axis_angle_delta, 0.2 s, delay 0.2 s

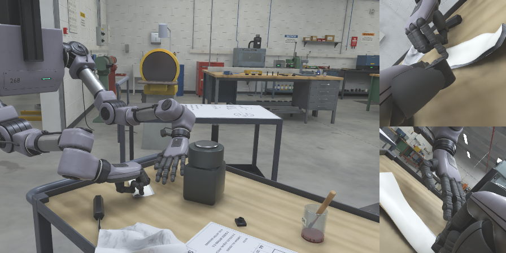R 675 -16 854, 26 42 -87, 30 82 48, 0, tips 21 45 80, 20 47 124, 5 43 75, -11 40 66, -27 38 60. L 682 136 850, 21 -4 -98, -27 96 -10, 42, tips 55 -91 68, 30 -143 97, 5 -153 102, -20 -145 97, -44 -122 85. Base. Camera 1282 -643 1267, -56 80 -23, 81 58 3

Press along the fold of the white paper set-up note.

right position: -0.2 0.2 1.7; rotation: -0.15 0.89 0.42 0.2; thumb: 0.0 0.0 0.0; index: 0.0 0.0 0.0; ring: 0.0 0.0 0.0; little: 0.0 0.0 0.0
left position: -0.1 0.0 0.0; gripper: 4.1; thumb: 0.1 0.0 0.0; index: 0.0 -0.1 -0.1; middle: 0.0 -0.1 -0.1; ring: 0.0 0.0 0.0; little: 0.0 0.0 0.0
base: 0.0 0.0 0.0
